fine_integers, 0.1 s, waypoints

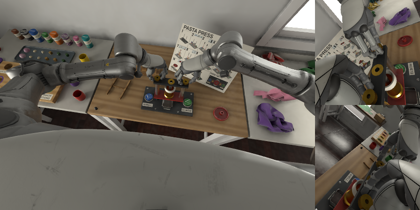R 495 -74 1047, 1 -1 -100, -6 100 -1, 28, tips 15 29 134, 26 73 135, 7 74 135, -11 44 64. L 495 70 1047, -1 1 -100, -54 84 1, 27, tips 15 -29 134, 25 -72 134, 6 -73 135, -11 -45 61. Base. Head 9 66. Camera 115 9 1582, 40 6 -91, 15 -99 0
49501,-7404,104665,-936,31320,-176,2788,1509,2914,13357,2598,7271,13516,667,7375,13464,-1077,4435,6399,49483,6954,104740,8855,-30063,-134,2706,1510,-2928,13370,2534,-7240,13431,637,-7267,13454,-1054,-4468,6148,0,0,0,1510,11491

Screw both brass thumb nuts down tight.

49567,-7329,104907,-8532,30242,-42,2771,1513,2944,13412,2598,7114,13566,665,7311,13459,-1076,4325,7016,49485,6806,104843,16018,-26998,-29,2648,1541,-2915,13370,2518,-7157,13479,635,-7174,13476,-1054,-4418,6698,25,10,3,1507,11487
